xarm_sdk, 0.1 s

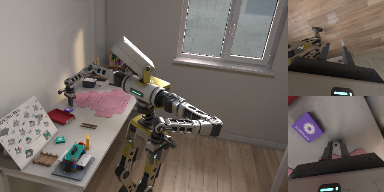R 145 -745 15, 0 0 -100, 2 -100 0, 24. L 330 370 229, 0 -2 -100, 100 0 0, 40. Base. Camera 1121 989 1072, -66 -61 -44, -70 72 6
right.set_servo_cartesian([144.7, -744.8, 15.4, 179.9, 0.2, 0.9])
right.set_gripper_position(187)
left.set_servo_cartesian([330.5, 369.9, 229.0, -179.9, 0.9, 90.1])
left.set_gripper_position(312)
base.move(0.0, 0.0, 0.0)

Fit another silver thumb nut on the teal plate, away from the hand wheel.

right.set_servo_cartesian([145.4, -744.2, 26.4, 180.6, 0.2, 0.9])
right.set_gripper_position(105)
left.set_servo_cartesian([330.6, 369.7, 229.0, -179.9, 0.9, 90.1])
